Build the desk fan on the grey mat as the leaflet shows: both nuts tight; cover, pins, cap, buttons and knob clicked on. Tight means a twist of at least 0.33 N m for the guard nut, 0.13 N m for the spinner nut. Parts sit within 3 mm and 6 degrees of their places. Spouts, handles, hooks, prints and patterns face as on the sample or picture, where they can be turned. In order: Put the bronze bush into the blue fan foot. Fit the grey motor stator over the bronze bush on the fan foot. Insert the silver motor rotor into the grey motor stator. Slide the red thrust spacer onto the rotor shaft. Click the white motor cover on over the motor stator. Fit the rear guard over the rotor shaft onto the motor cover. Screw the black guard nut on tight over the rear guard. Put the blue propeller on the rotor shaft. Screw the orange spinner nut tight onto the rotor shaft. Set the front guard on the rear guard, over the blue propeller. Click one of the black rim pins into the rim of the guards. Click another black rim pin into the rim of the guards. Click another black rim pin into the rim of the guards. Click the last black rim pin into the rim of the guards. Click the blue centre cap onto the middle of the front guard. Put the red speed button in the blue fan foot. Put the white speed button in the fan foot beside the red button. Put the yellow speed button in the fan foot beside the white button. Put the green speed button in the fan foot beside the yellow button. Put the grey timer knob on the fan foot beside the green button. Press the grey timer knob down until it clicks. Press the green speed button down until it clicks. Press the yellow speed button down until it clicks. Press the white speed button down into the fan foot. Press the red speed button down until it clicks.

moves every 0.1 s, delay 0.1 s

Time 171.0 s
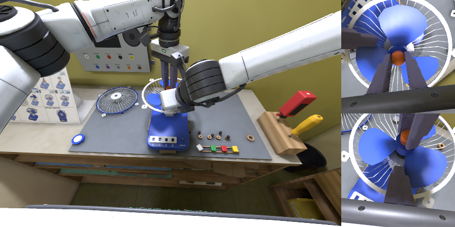C550 R499585333480579558594500533000e581500287 L496578348500600500426500567028e437520303

L500501500500500500512
hold
hold
hold
hold
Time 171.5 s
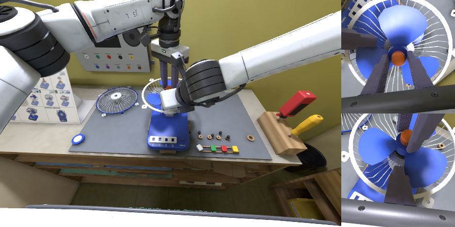C550 R499585333480579558594500533000e581500287 L496578348500600500426500567040e437520303

hold
L500499500500498500500
L500499500500486500500
L500499500500471500500
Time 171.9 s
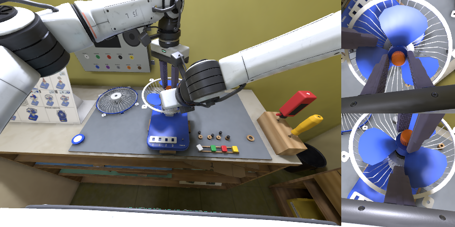C550 R499585333480579558595500533000e581500287 L496578348500600500420500560040e437520303

L500500500500459500500e501494499
L500500500500452500500
L500499500500449500500
L500500500500449500500
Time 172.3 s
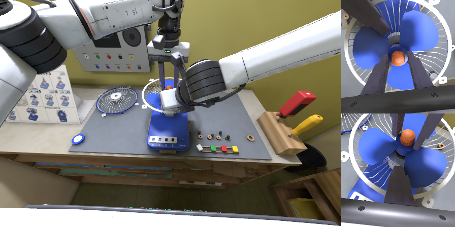C550 R499585333480579558595500533000e581500287 L496578348500600500400500494040e437518302

L500500500500449500500
L500500500500448500500
L500500500500448500500
L500500500500448500500
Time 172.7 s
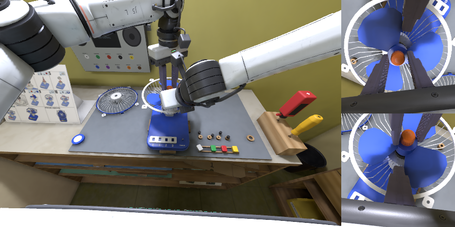C550 R499585333480579558594500533000e581500287 L496578348500600500434500425040e437516302

L500500500500448500500
L500500500500449500500e502492498
L500500500500449500500
L500499500500448500500
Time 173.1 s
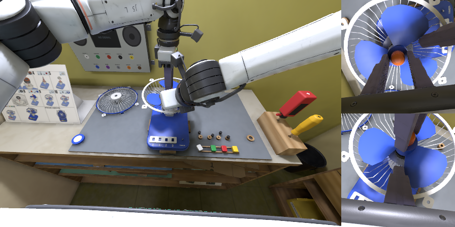C550 R499585333480579558594500533000e581500287 L496578348500600500507500400040e438514301

L500500500500448500500
L500500500500449500500
L500500500500449500500
L500500500500448501500
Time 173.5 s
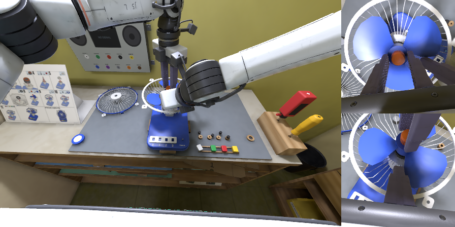C550 R499585333480579558594500533000e581500287 L496578348500600499576499435040e438512301

L500500500500448501500
L500500500501448500500
L500500500501449500500
L500500500500449500500e504491497
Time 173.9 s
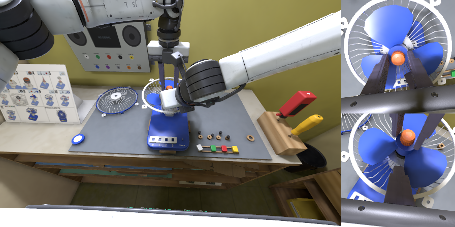C550 R499585333480579558594500533000e581500287 L496578348500600500600500508040e439510300

L500500500500448500500
L500499500500448500500
L500500499500449500500
L500500500500449500500
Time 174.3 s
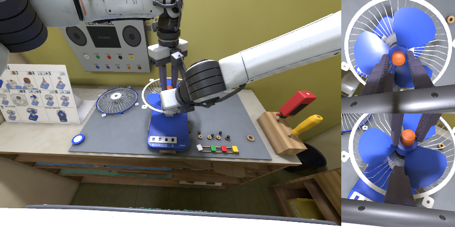C550 R499585333480579558595500533000e581501287 L496578348500600500564500577040e440506298

L501500500500448500500
L500500500500448500500
L500500500500449500500
L500500500499450500500
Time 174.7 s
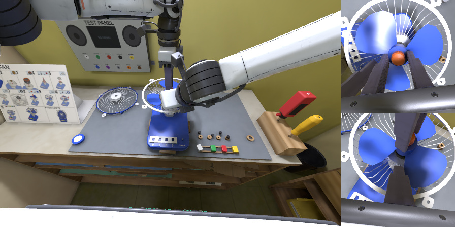C550 R499585333480579558594500533000e581501287 L496578348500600500491500600040e441503297

L500500500499456500500
L500500500500466501500e506493495
L500500500500480501500
L500500500500493500500
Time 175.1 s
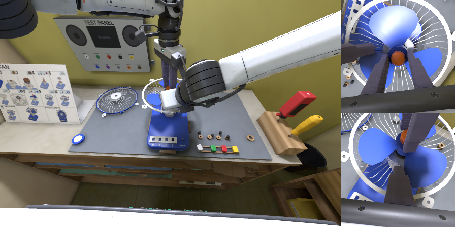C550 R499585333480579558594500533000e581501287 L496578348499600499443500582040e444501296

hold
hold
L500500500500500500460
hold
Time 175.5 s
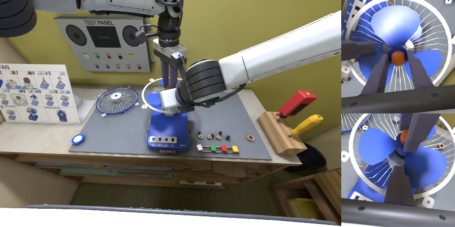C550 R499585333480579558594500533000e581500287 L496578348500600499442500581040e444501296

L500500500
hold
hold
hold
hold
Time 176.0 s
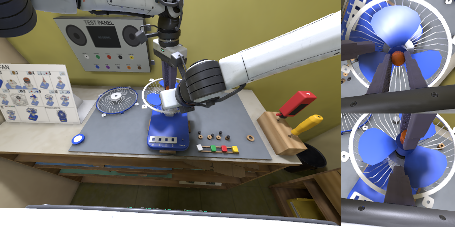C550 R499585333480579558594500533000e581500287 L496578348500600499442500581027e444501296

L500501500
L500501500500502500500
L500502500500514500500
L500502500500529500500
L500502500500541500500
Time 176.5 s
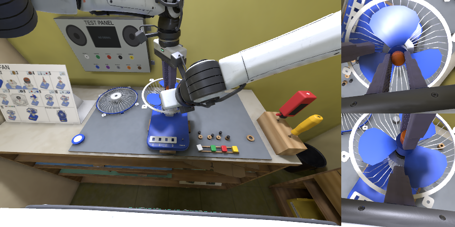C550 R499585333480579558595500533000e581500287 L496578348500600500455500589027e443502296

L500502500500549500500
L500502500500552499500
L500502500499552499500
L500502500499552500500
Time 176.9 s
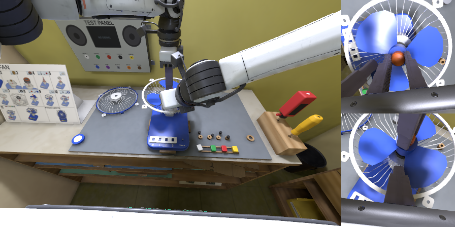C550 R499585333480579558594500533000e581500287 L496578348500600500526500597027e441505298

L500502500500552500500
L500502500500552499500
L500502500499552499500e497505502
L500501500499552500500
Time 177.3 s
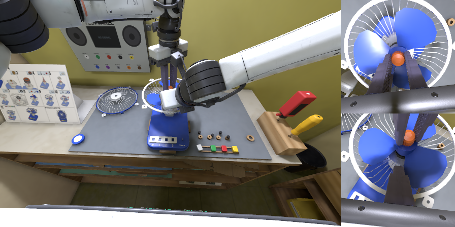C550 R499585333480579558594500533000e581500287 L496578349500600500587500550027e440508299

L500501499500552500500
L500501499500552500500
L500501500499552500500
L500501500499552500500
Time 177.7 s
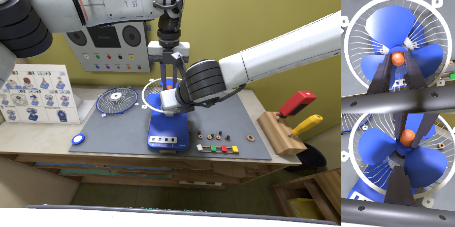C550 R499585333480579558594500533000e581501287 L496578348500600500596501473027e439511300

L499501499499552500500
L499501499499551500500
L499501499499551500500
L499501500499552500500
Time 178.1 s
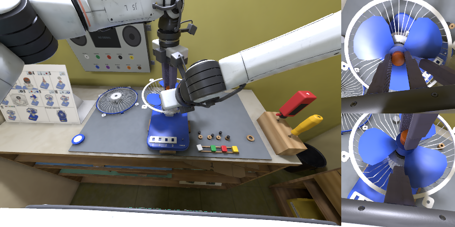C550 R499585333480579558594500533000e581501287 L496578348500600500548500412027e437514301

L500501500499552500500
L500501500499552500500e501502500
L500501499500552501500
L500501499500551501500
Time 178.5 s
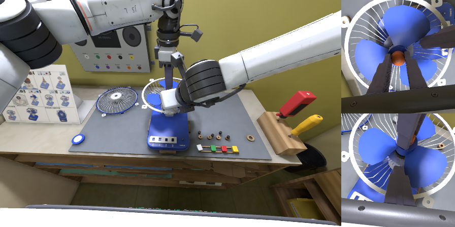C550 R499585333480579558594500533000e581501287 L496578349500600500471500404027e437515302

L499501500500551500500
L499501500499552500500
L499501500500552500500
L500501500500552501500
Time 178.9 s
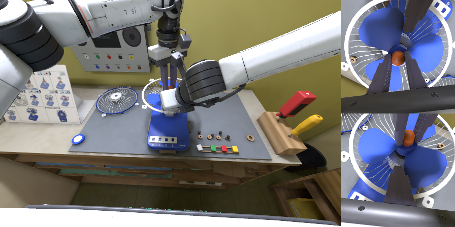C550 R499585333480579558594500533000e581501287 L496578348500600500412500453027e437517302

L500501500500552501500
L500501500500551500500
L499501500500550500500
L500501500500544500500
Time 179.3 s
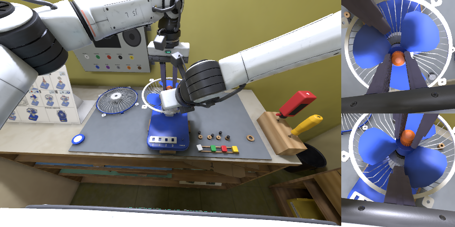C550 R499585333480579558594500533000e581501287 L496578348500600500404500529027e437519303

L500501500500535500500
L500501500500520500500
hold
L500501500500501500500
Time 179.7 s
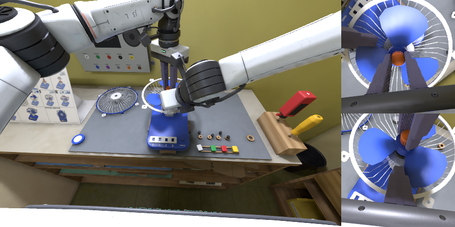C550 R499585333480579558594500533000e581501287 L496578348500600500425500566027e437520303

hold
L500501500500500500512
hold
hold
hold
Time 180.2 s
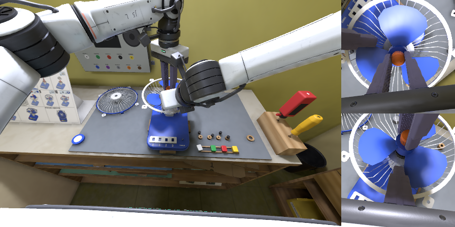C550 R499585333480579558594500533000e581501287 L496578348500600500426500567028e437520303

hold
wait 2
L500499501
L500498501500498500500
L501499500500485500500
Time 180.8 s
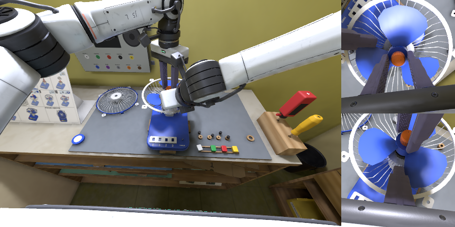C550 R499585333480579558595500533000e581501287 L496578348500600500425500566039e437520303

L500500500500470500500
L500500500500458501500e501494498
L500500500500450501500
L501499500500446500500
